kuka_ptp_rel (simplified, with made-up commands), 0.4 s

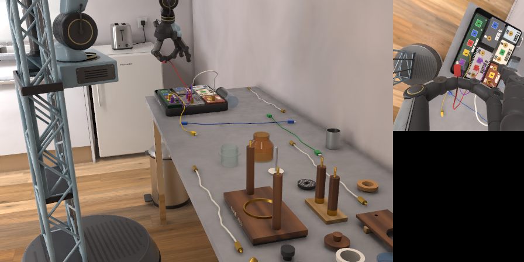R joints -6 12 2 139 31 28 -29, 470 128 257, 3 26 -97, 99 14 7, 0, tips 0 -12 158, 30 94 176, 0 6 160, -30 95 176. Torso joints 570. Base. Camera -250 -1659 599, 40 85 -33, 90 -44 -3

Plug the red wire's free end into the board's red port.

PTP_REL {A1 -10.83, A2 2.45, A3 -0.38, A4 -1.73, A5 -19.86, A6 -6.13, A7 33.32}
